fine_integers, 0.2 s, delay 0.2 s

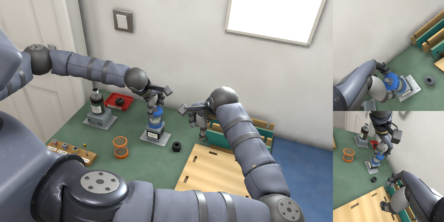R 541 -218 200, 0 0 -100, 73 69 0, 50, tips 15 14 124, 24 79 125, 6 79 125, -10 41 66, -21 39 60. L 615 -11 147, 0 0 -100, -100 -10 0, 47, tips 15 -16 124, 24 -78 125, 5 -78 125, -10 -40 61, -21 -40 55. Base. Camera -116 -455 849, 68 37 -64, 49 -87 2
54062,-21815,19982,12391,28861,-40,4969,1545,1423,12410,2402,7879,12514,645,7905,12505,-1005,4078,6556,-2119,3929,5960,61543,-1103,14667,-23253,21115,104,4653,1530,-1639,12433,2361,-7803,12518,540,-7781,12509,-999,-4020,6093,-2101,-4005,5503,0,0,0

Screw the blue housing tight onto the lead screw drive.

54054,-21837,19918,12391,28861,-55,5026,1552,1374,12410,2400,7896,12515,641,7942,12499,-1008,4076,6510,-2124,3935,5913,61496,-1127,14672,-13542,28371,26,3292,1564,-2405,12333,2265,-7249,12429,602,-7241,12430,-999,-4120,5793,-2144,-4103,5171,-4,0,-4
